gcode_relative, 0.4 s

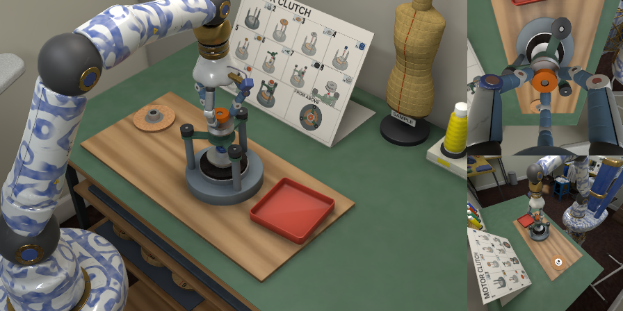R 516 -11 996, 0 1 -100, -86 52 0, 40, tips 0 -28 146, 26 15 146, -22 14 146. Base. Camera -226 -881 1872, 50 56 -66, 71 -70 -5

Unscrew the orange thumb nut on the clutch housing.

G91 G1 X0.3 Y0.4 Z-0.1 A-0.1 B0.3 C-47.3 S43.9
M100 (thumb) 0.0 -1.1 0.0
M100 (middle) -2.5 2.0 -0.1
